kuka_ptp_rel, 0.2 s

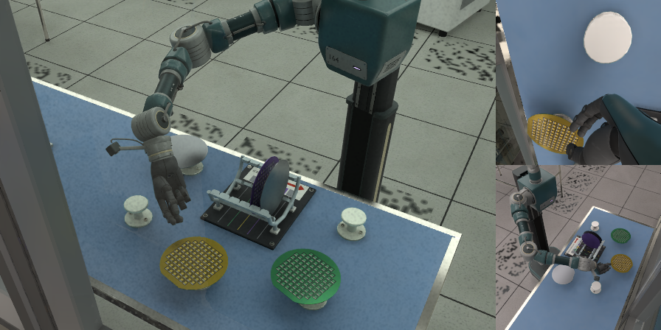R joints 72 32 -82 68 -72 49 -49, 689 -2 101, 32 93 -16, -5 -15 -99, 16, tips 15 31 124, 23 62 126, 6 62 125, -10 40 66, -22 39 59. Torso joints 738. Base. Camera 1197 742 981, -54 -55 -64, -71 70 0

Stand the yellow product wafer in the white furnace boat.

PTP_REL {A1 -0.33, A2 0.11, A3 0.03, A4 0.16, A5 -0.01, A6 -0.63, A7 0.08}
GRIP(16.7)
